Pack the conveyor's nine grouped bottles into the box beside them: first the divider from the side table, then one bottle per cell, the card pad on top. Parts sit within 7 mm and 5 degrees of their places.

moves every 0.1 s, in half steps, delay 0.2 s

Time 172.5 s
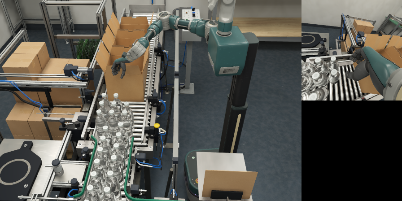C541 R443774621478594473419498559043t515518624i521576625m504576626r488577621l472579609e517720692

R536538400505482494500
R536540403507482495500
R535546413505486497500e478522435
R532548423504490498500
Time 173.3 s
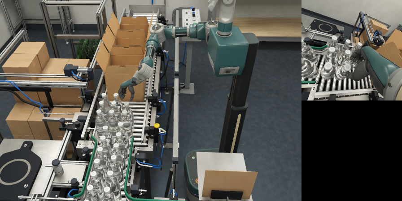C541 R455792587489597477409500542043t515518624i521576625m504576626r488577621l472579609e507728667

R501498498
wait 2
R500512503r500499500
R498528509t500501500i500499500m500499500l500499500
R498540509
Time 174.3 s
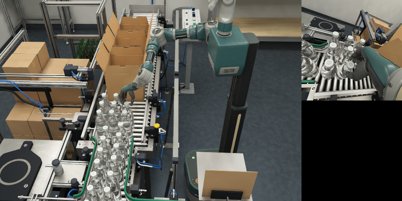C541 R455800587489597476409500542040t515519624i521574625m504574626r488576621l472578609e508733665

Rt500498500i500501500m501500500
Ri500502500m500501500
Rt500504500i500495500m500494500r500495500l500495500
Rt500511500i500489500m500488500r500490500l500489500
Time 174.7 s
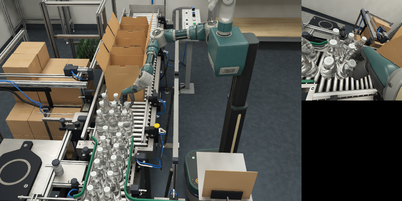C541 R455804587489597476409500542033t515524624i521571625m504571625r488573621l472575609e508735665

Ri500489500m500489500r500489500l500488500
Rt500501499i500500499m500501499r500496500l500496500
Rt501512496i499497498m500501498
Rt503526489i499489495m500497496
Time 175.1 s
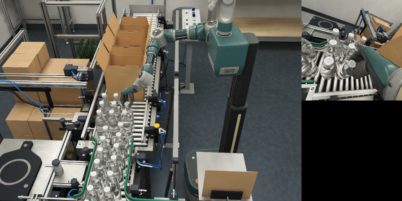C541 R455804588489597476409500542021t515529625i521565626m504563626r488564621l472566609e508735665

Rt504531486i499482494m500491496
Rt502520492i500485495m500493497
Rt502518494i500484496m501491498r500497500l500497500
hold
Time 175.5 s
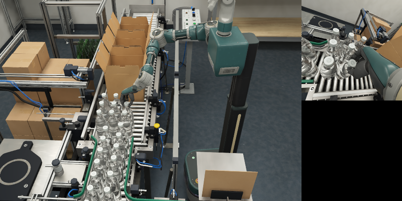C541 R455804587489597477409500542017t515534622i521567625m504566624r488564621l472566609e508735665

hold
hold
Rt503520492i498487495
hold
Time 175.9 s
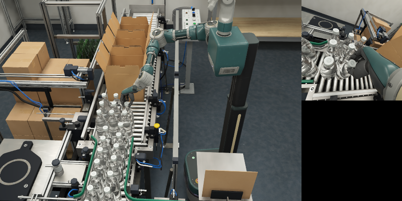C541 R455804587489597477409500542017t515532623i522565625m504565625r488561621l472563609e508735665

hold
hold
R503496500
hold
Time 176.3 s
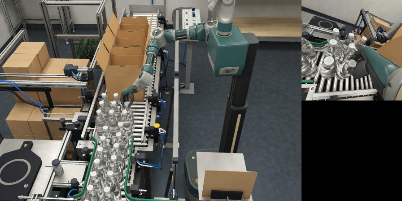C541 R455804588489597477409500542018t515533623i521566625m504565625r488561621l472563609e508735665

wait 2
R503490497
R503484497
R501470498
R501454498t504524491i499484495m500491497
R501436498t505527488i499482493m500490496
